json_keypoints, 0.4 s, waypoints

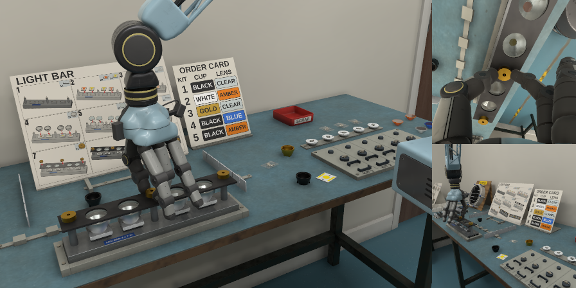R 459 562 907, 0 1 -100, -90 -44 0, 19, tips 0 -22 175, 30 103 174, 0 21 178, -30 94 176. Base. Camera -289 663 1308, 88 -28 -39, -32 -95 -4
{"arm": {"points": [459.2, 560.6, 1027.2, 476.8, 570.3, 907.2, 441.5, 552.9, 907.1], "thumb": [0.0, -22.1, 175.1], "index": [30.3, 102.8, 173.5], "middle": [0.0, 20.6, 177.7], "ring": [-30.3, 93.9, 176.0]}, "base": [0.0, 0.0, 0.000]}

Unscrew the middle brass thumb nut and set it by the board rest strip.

{"arm": {"points": [460.1, 560.1, 1028.8, 464.8, 573.2, 908.9, 455.9, 550.0, 908.6], "thumb": [0.0, -11.4, 171.2], "index": [30.3, 107.7, 170.2], "middle": [0.0, 2.9, 170.4], "ring": [-30.3, 94.0, 176.0]}, "base": [0.1, 0.0, 0.000]}
